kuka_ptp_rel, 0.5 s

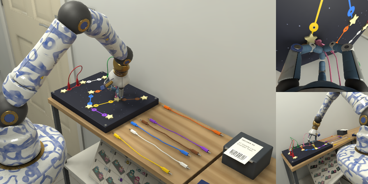R joints 22 38 28 105 19 30 -80, 567 106 55, 19 44 -88, 39 78 48, 2, tips 0 -7 129, 9 5 132, -8 5 132. Torso joints 544. Base. Camera -247 -901 788, 59 63 -50, 72 -69 -2

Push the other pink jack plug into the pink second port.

PTP_REL {A1 0.17, A2 -1.40, A3 0.19, A4 0.14, A5 0.12, A6 1.06, A7 0.49}
GRIP(0.0)
SET_thumb({thumb_x 0.0, thumb_y -1.9, thumb_z 0.1})
SET_index({index_x 2.5, index_y 1.7, index_z 0.7})
SET_middle({middle_x -2.0, middle_y 1.5, middle_z 1.3})
